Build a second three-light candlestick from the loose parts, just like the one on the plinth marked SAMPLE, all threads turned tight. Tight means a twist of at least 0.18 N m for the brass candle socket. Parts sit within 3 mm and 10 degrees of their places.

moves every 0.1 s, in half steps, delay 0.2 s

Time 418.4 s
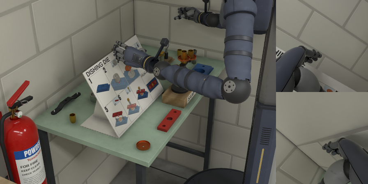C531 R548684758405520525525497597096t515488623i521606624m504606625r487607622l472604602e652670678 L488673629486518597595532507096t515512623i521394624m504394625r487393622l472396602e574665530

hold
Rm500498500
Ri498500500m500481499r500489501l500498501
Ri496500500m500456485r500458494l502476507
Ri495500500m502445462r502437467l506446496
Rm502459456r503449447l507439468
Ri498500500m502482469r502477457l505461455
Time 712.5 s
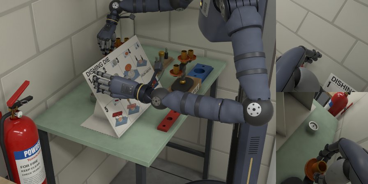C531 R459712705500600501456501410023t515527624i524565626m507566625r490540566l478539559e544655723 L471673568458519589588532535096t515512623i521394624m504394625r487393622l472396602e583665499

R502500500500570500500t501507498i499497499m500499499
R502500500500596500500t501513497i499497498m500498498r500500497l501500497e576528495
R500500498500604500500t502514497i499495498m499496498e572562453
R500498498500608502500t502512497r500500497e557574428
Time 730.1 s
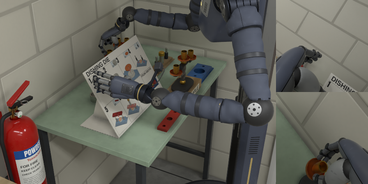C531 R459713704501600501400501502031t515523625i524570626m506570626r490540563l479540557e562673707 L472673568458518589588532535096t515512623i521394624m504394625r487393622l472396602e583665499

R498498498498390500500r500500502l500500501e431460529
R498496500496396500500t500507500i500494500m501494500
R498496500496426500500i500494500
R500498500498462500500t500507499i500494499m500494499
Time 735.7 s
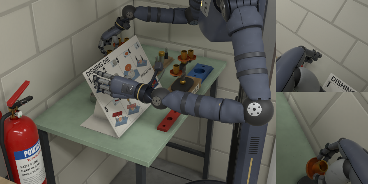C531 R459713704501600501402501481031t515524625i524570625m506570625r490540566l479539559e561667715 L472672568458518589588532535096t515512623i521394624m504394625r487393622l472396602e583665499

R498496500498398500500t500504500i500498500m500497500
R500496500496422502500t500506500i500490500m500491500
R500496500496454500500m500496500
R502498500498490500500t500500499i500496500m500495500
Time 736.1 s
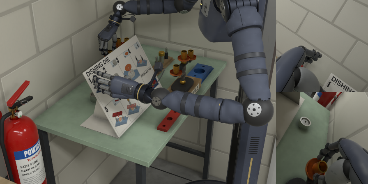C531 R459713704500600501442501418030t515525625i524570625m506569625r490540566l479539560e548658723 L472673568458518589588532535096t515512623i521394624m504394625r487393622l472396602e583665499

R500500500500518500500t500503499i499500500m500499500
R500500500502556500500t500508498i499499499m500498499r500500499l500500499e548514501
R500500500500588500500t501512497i499496498m500496498r500500497l500500497
R502500498498602500500i499495498e576544472
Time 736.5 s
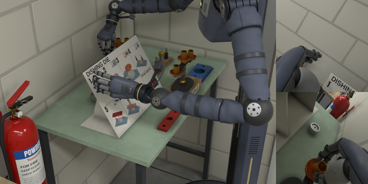C531 R459713705500600500454500411022t515527624i524564626m506564625r490540566l479539560e545657722 L471673568458518589588532535096t515512623i521394624m504394625r487393622l472396602e583665499

R502498498500606500500t503512497r500500497l501500497e563560448
R500498498500610500500i499494499m500495499r500500497l501501498
R498498498502612502500t503510498m500495498l501501498e525568407
R498498498502612502500r500500497l500500498
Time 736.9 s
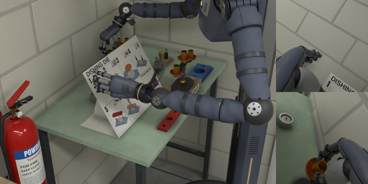C531 R459713705501600500407500463019t513529624i524564625m506564625r490540563l479539557e559665717 L472672568458519589588532535096t515512623i521394624m504394625r487393622l472396602e583665499

R500498498500612500500t503510498i499495499l500500498
R500498498500590500500t502504499i500498499m500498499r500500499l500500499
R500498498502556500500t501500500i500501500m500499500r500500502l500500501
R500498500502518498500t502498500i500502500m500501500r500500502
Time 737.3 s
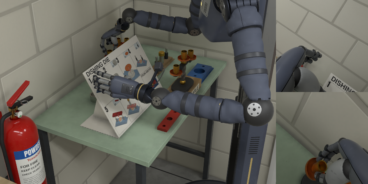C531 R459713705500600499409500542020t513529624i524564625m506564625r490540559l479540554e561679695 L472672568458518589588532535096t515512623i521394624m504394625r487393622l472396602e583665499

R500500500502488498500t501497500i500503500m500502500
R500500500502450500500t500496500i500504500m500503500
R500500500500414500500t500497500m500503500
R500500502500394500500t500499500i500503500m500503500r500500501l501500501
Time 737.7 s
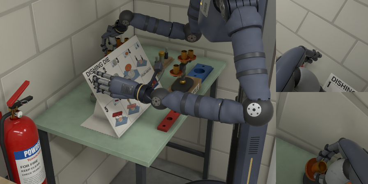C531 R459713704500600500419500559024t514527624i524566625m506566625r490540561l479540555e558681688 L471673568458518589588532535096t515512623i521394624m504394625r487393622l472396602e583665499

R500500502500388500500t501500500r500500502l500500502
R500500502498388500500t501500500r500500503l500500503e480426602
R498498502498392500500r499500503l500500502
R498496500498392500500r500500502l500500502e438452542
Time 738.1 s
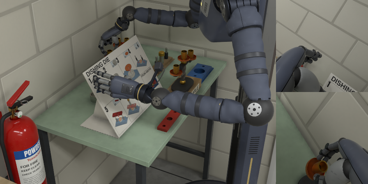C531 R459713704500600501400501491030t514524624i524570625m506570625r491540562l479540556e562670711 L472672568458518589588532535096t515512623i521394624m504394625r487393622l472396602e583665499

R500496500498390500500t501500500i500499500m500499500r500500502l500499502
R498496498496408500500t501504500i500495500m500495500
R498496500496442500500
R500498500498478500500t500504500i500495500m500495500
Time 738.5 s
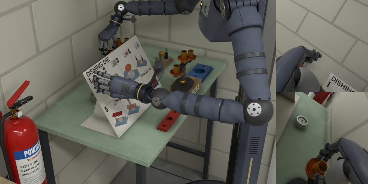C531 R459713705500600501437501422030t514524624i524570625m506570625r490540565l478540559e550659722 L472673568458518589588532535096t515512623i521394624m504394625r487393622l472396602e583665499

R502498500500508500500t500499500i500495500m500494500
R502500500500544500500t500502500i499499500m500499500
R502500500500580500500t501507499i499498499m500498499r500500499l501500499
R502500498500600500500t501512497i499497498m500497497r500500497l501500497e578540480
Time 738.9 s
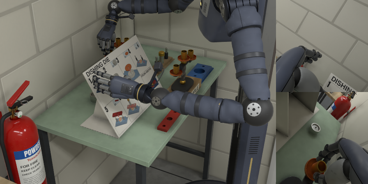C531 R459713705500600500456500410022t515526624i524564626m506564626r490540566l478539559e544657721 L471673568458518589588532535096t515512623i521394624m504394625r487393622l472396602e583665499

R500500498500606502500t501511497i499496498m500495497e570558451
R500500500500610502500t502511497i499495499m499493498r500500497l501500497
R500498498500612500500t505511498r500500497l501501497e532566412
R498498498500614500500t505510498i499494499
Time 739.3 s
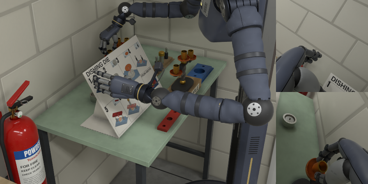C531 R459713704500600500410500457020t512529624i524563625m507565625r490540563l479539557e558665717 L472672568458518589588532535096t515512623i521394624m504394625r487393622l472396602e583665499

R498500500502614500500t506510498m500493497r500500497l500500498
R500500500502598500500t504506499i500497500m500496499r500500499
R500498498502566500500t500501500i500499500m500501500r500500501l500500501
R500498500502536500500t499499500i500502500m500502500
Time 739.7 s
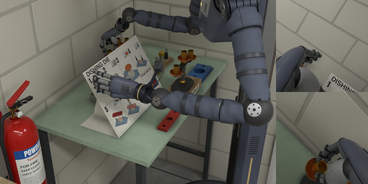C531 R459713705500600499407500537019t512529624i524563625m506563625r491540560l479540554e561678696 L472673568458518589588532535096t515512623i521394624m504394625r487393622l472396602e583665499

Rt499498500i499503500m500503500
Rt500497500i499504500m500504500
Rt500497500i500503500
Rt501498500i500503500m500503500r500500501l500500501
